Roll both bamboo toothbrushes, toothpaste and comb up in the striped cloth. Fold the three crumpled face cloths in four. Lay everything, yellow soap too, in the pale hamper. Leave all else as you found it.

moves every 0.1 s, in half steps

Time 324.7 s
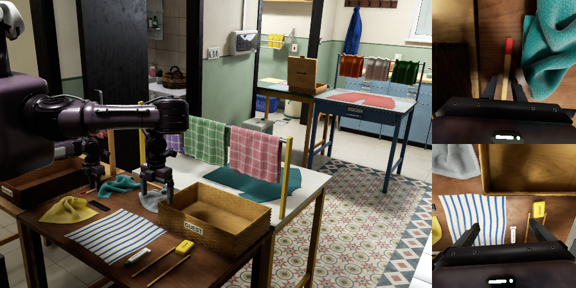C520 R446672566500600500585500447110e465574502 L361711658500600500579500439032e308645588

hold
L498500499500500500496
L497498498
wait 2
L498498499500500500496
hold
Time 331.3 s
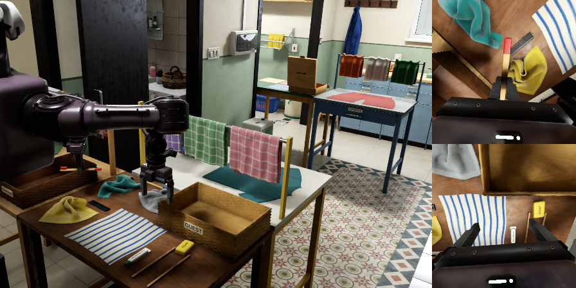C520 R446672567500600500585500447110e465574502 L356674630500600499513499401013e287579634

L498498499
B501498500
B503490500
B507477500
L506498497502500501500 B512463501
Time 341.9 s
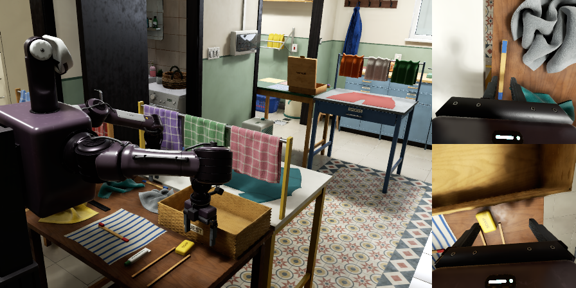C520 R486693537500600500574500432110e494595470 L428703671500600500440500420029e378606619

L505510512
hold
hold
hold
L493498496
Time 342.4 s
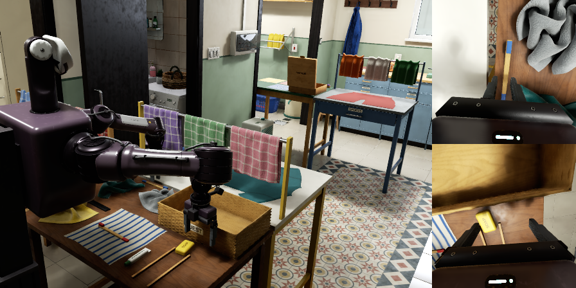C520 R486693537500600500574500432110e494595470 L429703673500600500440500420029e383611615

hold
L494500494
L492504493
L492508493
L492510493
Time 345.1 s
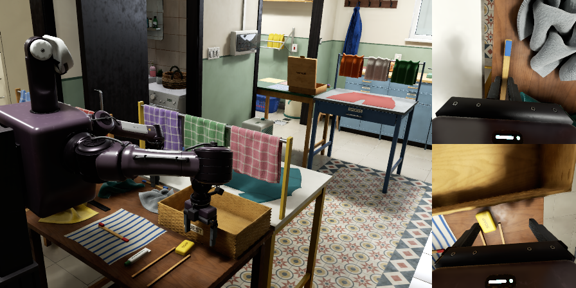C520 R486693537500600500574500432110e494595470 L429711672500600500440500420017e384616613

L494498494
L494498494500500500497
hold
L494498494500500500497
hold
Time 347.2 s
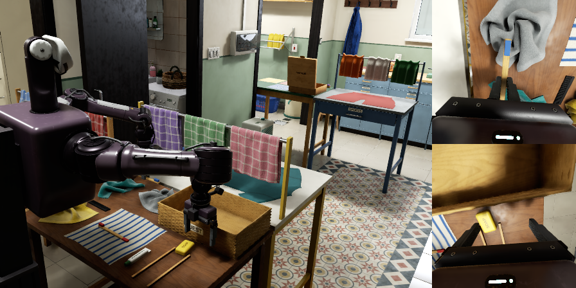C520 R486693537500600500574500432110e494595470 L420692652500600500440500420013e355598630

L481498417e470496508
L481502410e475500507
L482504408
L482504411
L482504411
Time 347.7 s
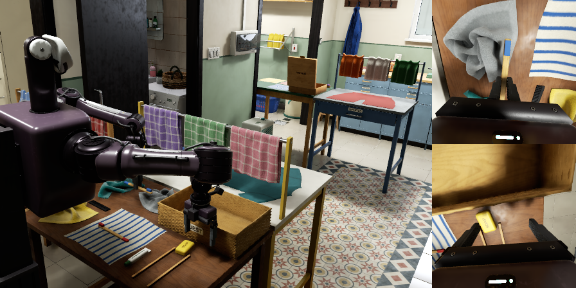C520 R486693537500600500574500432110e494595470 L416693628500600500440500420013e347598631

L482504411500502500500
L482504411
L482504411
L482502411e520494498
L482502411e529480498
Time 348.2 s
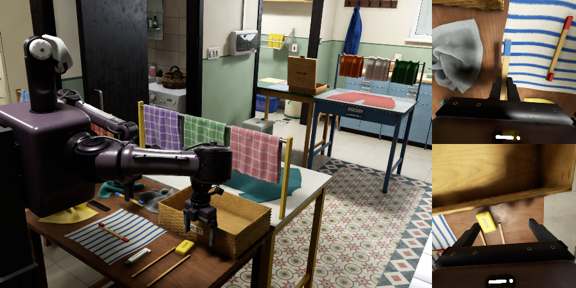C520 R486693537500600500574500432110e494595470 L411695603500600500439501420013e348600631

L482502411498502499500e528494496
L482504411e532510493
L481506413e537514492
L484508428e536514491
L486514441e536506491
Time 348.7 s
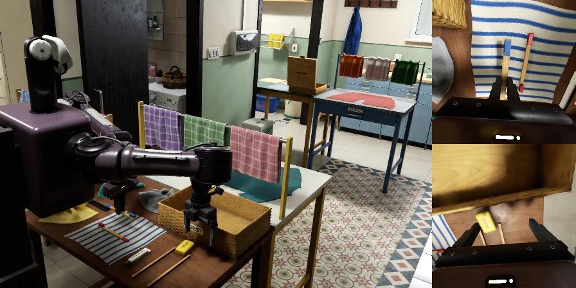C520 R486693537500600500574500432110e494595470 L407697581501600500439500421013e357601629

L486516448e540496486
L486516448e539504485
L486516448e538514483
L486516448
L485516447
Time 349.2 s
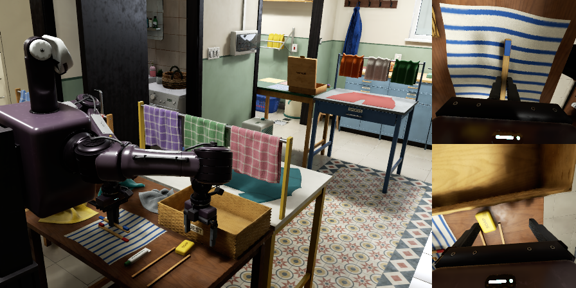C520 R486694537500600500574500432110e494595470 L404701567500600500439500421013e368603625

L487516451
L490518466
L493518484
L496518491
L495518493
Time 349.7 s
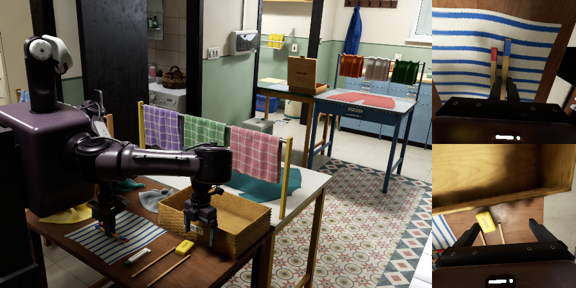C520 R486693537500600500574500432110e494595470 L403706560500600500439500421013e374609621

L496510495
hold
L498500499
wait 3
L497498501
hold
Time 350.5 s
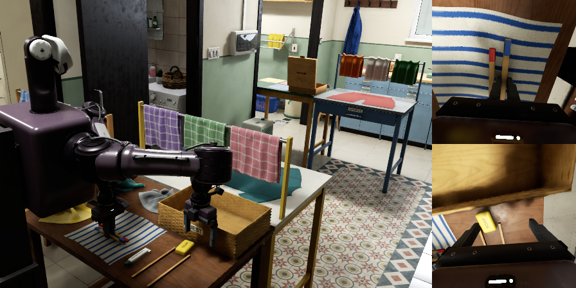C520 R486693537500600500574500432110e494595470 L402708559500600500439500421013e374610621

hold
L499504502
L501510503
L499510502
L499508502
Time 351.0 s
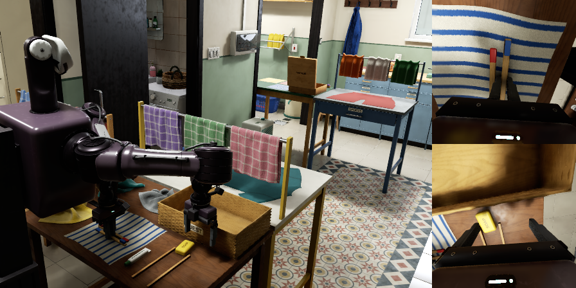C520 R486693537500600500574500432110e494595470 L403710560500600500439500421013e374611621

L500506500
L498502499
hold
hold
L497498501500500500506
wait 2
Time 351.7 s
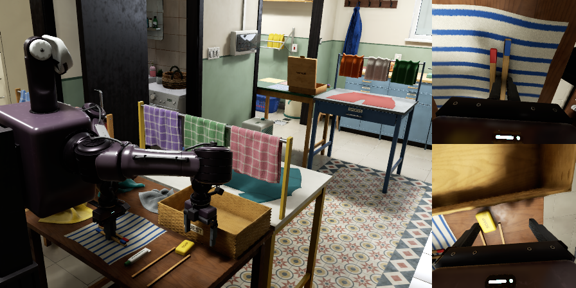C520 R486693537500600500574500432110e494595470 L403710560500600500439500421013e374611621

hold
hold
hold
L497486498
L497472498
L498466499
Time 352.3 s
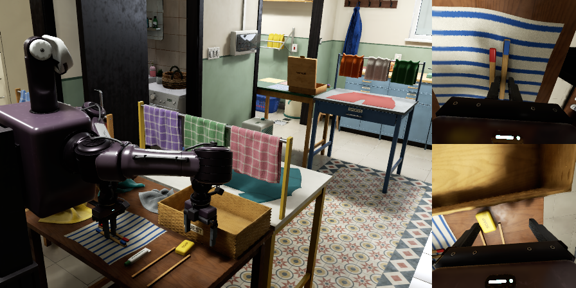C520 R486693537500600500574500432110e494595470 L403708560500600500439500421019e374609621

L495466504500500500504
L484472528e470470520
L474480557500500500509
L469484570
L469484570500500500513
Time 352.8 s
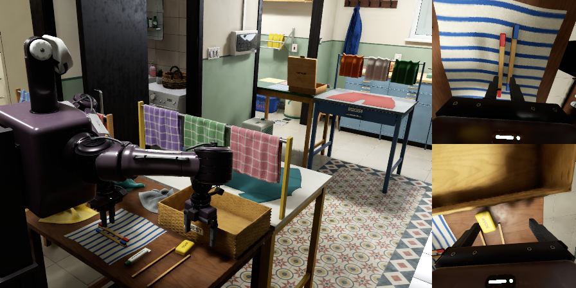C520 R486693537500600500574500432110e494595470 L399700570500600499439500421028e362602627

L470484568
L470484568500500500504
L470484568e419474513
L470484568503500499503
L469492565
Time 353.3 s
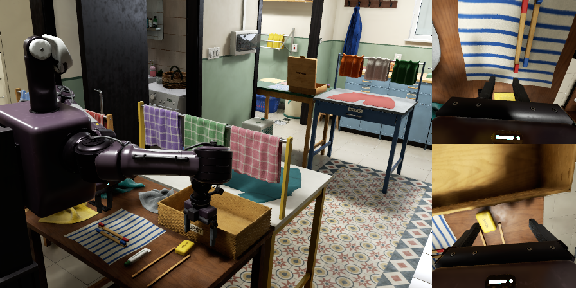C520 R486693537500600500574500432110e494595470 L391696589501600500439500421039e339596632

L468502563500500500500
L469506561
L469506561500500500504
L469506561
L469506558
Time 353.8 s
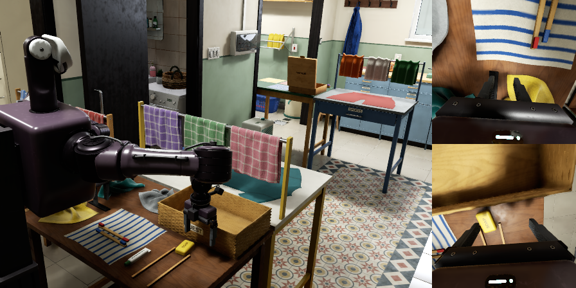C520 R486693537500600500574500432110e494595470 L382697607501600499439500421043e319596630

L470506559
L471508557e471496490
L480516539e489498496
L489526519502500501500e499516502
L494530510e503522502
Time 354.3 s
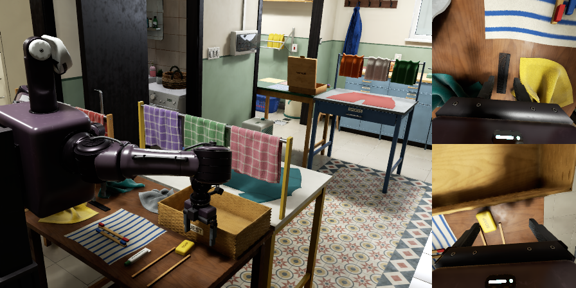C520 R486693537500600500574500432110e494595470 L376702619500600500439500421043e311597628

L495528509e503518502
L495516504
L497504501
hold
hold
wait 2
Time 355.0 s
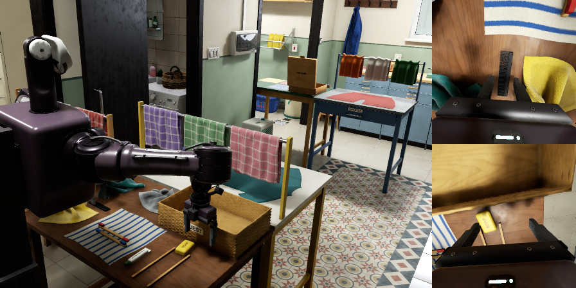C520 R486693537500600500574500432110e494595470 L376706621500600500439500421043e311599628

L500498496
hold
hold
hold
L501502498
L501506498
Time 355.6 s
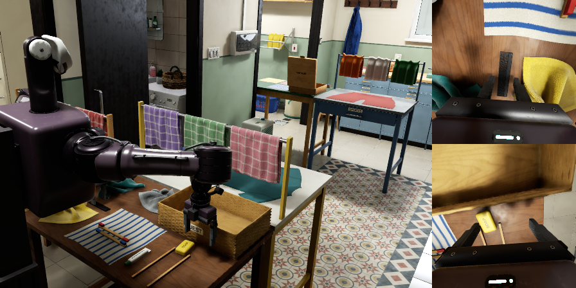C520 R486693537500600500574500432110e494595470 L376706620500600500439500421043e312599628

L501508498
L502508497
L502510497
L501510498
L501508498
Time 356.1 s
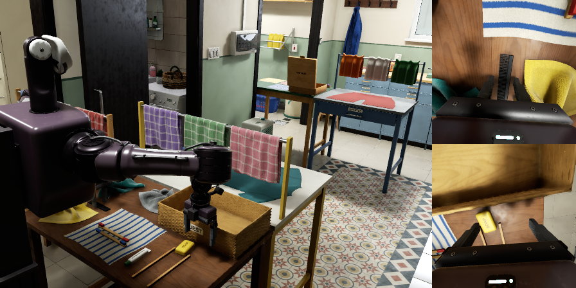C520 R486693537500600500574500432110e494595470 L377709620500600500439500421043e314601628

L499506497
L498506499
L498506499
L499504497
hold
